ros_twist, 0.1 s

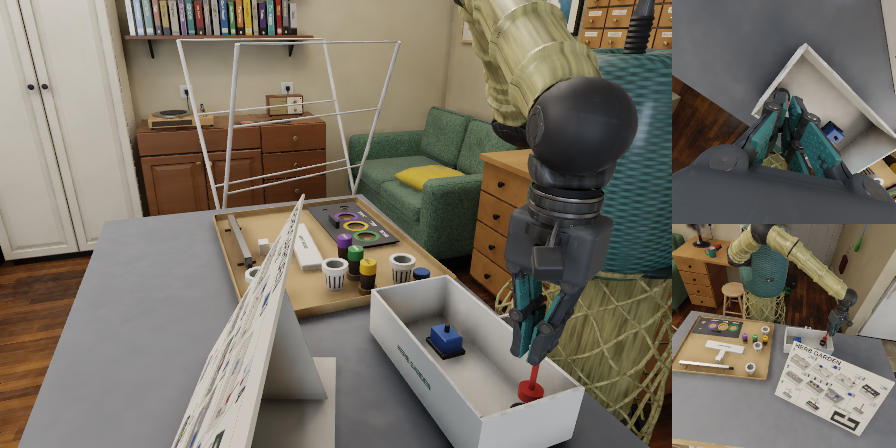R 763 256 1009, -1 0 -100, 11 -99 0, 6. Base. Camera 1183 454 1317, -55 -74 -39, -80 60 0

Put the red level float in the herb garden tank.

twist: {linear: {x: 0.000, y: 0.004, z: -0.072}, angular: {x: 0.00, y: 0.00, z: 0.00}}
gripper: {position: 0.000}
cmd_vel: {linear: {x: 0.000, y: 0.000}, angular: {z: 0.00}}
